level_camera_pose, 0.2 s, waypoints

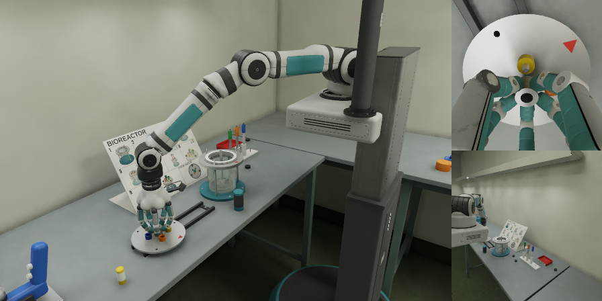R -246 623 881, 0 100 0, -42 0 -91, 22, tips 0 -19 146, 18 -6 146, 11 16 146, -11 15 147, -18 -5 147. Base. Camera 673, -1 38 92, 100 4 0
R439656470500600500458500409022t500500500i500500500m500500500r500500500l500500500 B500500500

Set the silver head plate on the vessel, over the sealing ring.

R440650472500600499457499410007t500512494i484505491m490485490r511484489l519505489
